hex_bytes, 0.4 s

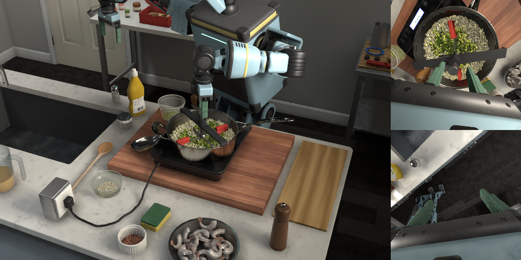R -402 902 2090, 0 100 0, -70 0 71, 110. L 25 902 1435, -1 100 2, 13 2 -99, 50. Base. Camera 1152, 0 57 82, 100 0 0

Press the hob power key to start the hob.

8008008008008008000008037FA71C8008008008AA800800800
